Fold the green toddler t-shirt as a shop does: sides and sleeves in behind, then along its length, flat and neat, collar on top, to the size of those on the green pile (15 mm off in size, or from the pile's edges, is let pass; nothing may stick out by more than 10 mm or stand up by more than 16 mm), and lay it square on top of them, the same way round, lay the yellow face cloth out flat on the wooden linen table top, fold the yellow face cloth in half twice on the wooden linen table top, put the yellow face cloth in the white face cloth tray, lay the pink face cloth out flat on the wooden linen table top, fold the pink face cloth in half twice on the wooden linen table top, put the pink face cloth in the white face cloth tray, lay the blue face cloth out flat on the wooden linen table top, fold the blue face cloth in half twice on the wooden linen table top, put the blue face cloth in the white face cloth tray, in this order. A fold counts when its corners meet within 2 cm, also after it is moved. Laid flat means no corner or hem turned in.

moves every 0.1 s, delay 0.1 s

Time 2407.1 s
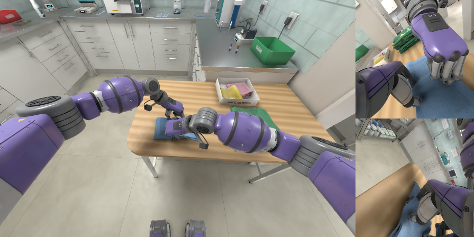C551 R491622326500591541400500500015t514526623i515568624m507544569r490541562e582572277 L491621345500600500400500500018t515476624i516430625m507457572r490460564e421554295 E500552

Rt501492501i500507501m500500505r500500503 Lt500495499i500504499m500500497r500500497
Rt501493501i500506501 Lt500500501i500500501m500500497
Ri500505501 Lt500501501i500499501m500500497r500500497
Rt501500500i500502500 L500502501r500499498
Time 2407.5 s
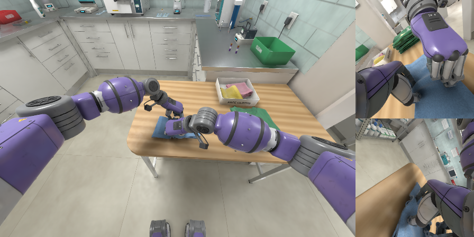C551 R491621326500591541400500500027t514518624i515575625m507544574r490540566e582572277 L491621345500600500400500500009t516470623i516436624m507457568r490460560e421554295 E500552

Rt501507500i500495500 Lt500503501i499497501m500500501r500499500
Rt502513498i501490498m500500497r500500497 Lt500507501i499494501m500500504r500500504
Rt502517497i502484497 L500502500t499509501i499491501m500500502r500501506
Ri502488498m500500497r500500497 Lt499509501m500500502r500501505
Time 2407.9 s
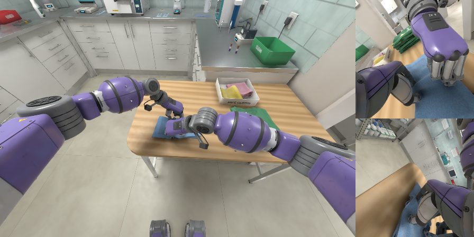C551 R491621326500591541400500500016t514525624i515570624m507544572r490540564e582572277 L491621345500600499400500500012t516472624i516433625m507457570r490459562e421554295 E500552

Rt501505500i500496500m500500497r500500497 Lt499508501i499493501m500500502
Rt501500501i500500501m500500497r500500497 Lt500507500i499494500m500500504
Rt501499501i500501501m500500497r500500497 Lt500506500
Lt500503500i499498500
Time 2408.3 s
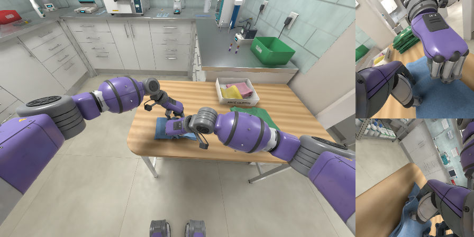C551 R491622326500591541400500500007t515531623i516564624m507544568r490540560e582572277 L491621345500600500400500500024t515480624i515426625m507457574r490460566e421554295 E500552

Rt501497501i500503501m499500500r500500501 Lt500496500i500502500
Rt500493501i499506501m500500502r500500504 Lt501489499i501509499m500500498r500499498
Rt500491501i499507501m500500502r500500506 Lt501483497i502514497m500500497r500500497
Rt500491501i499507501m500498504r500500505 Lt501484497i502514497m500500497r500500497
Rt501493501i499507501m500499504 L500501500t501491498i501508499m500500497r500500497
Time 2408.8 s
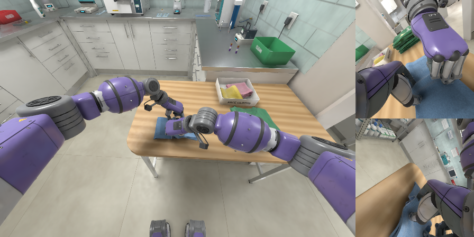C551 R491621326500591541400500500013t514527624i515567625m507544569r490540563e582572277 L491621345500600500400500500012t515472623i516433624m507457572r490459564e421554295 E500552

Rt502494501 L500501500t500498500i500502501m500500497r500500497
Ri500505501m500501502 Lt500500501i500500501m500500497r500500497
Ri500504500 L500502500m500500497r500499497
Rt502497500m500501502 Lt500501501i499499501m500499498r500499499
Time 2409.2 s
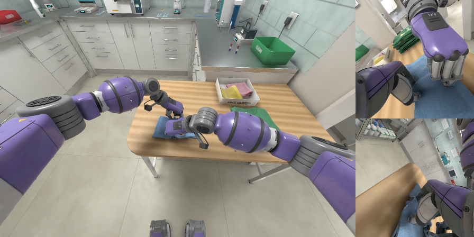C551 R491621326500591541400500500020t514522624i515572625m507543573r490540566e582572277 L491621345500600500400500500006t515468623i516437624m507457568r490460560e421554295 E500552

Rt502500500i500501500
Rt502507499i501494499m500501500r500500499 Lt500503501i499498501m500500502r500500502
Rt502513498i502487498m500500497r500500497 Lt500506501i500495501r500501505
Rt502517496i502483496 Lt500508501i500494501m499500507r500501506
Rt502513497m500500497r500500497 Li499493501r500501505
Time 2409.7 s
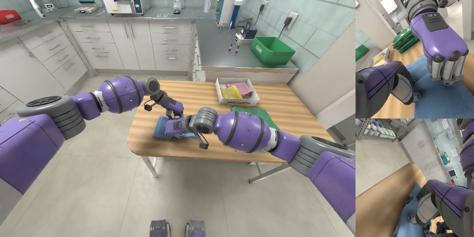C551 R491621326500591541400500500015t514526624i515568624m507544573r490540565e582572277 L491621345500600500400500500008t515469624i516436625m507457568r490459561e421554295 E500552

Rt501506499i500494499m500500497r500500497 Lt500507500i499494500m500500505
Rt501501500i500499500m500500497r500500497 Lt500506500i499494500m500500502
Rt501500501i500500501m500500497r500500497
Rt501500501 L500502500t500500501i499499501
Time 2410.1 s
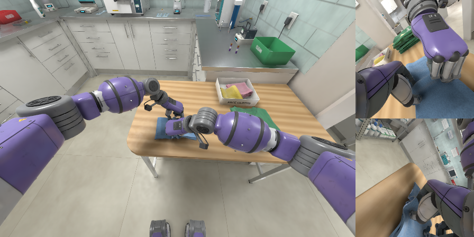C551 R491622326500591541400500500005t515533622i516561623m507544569r490540561e582572277 L491621345500600500400500500017t515476624i515431625m506457574r490460566e421554295 E500552

Rt501498501i500502501m499500500r500500501 Lt500495500i500504500m500500499
Rt501495501i500504501m500500502r500500504 Lt501488498i501510498m500500497r500500497
R501503501t500494501i499506501m500500502r500500506 Lt501483496i502515496m500500497
Rt500494501i499506501m500500502r500500505 Lt501489497i501510497m500500497r500500497
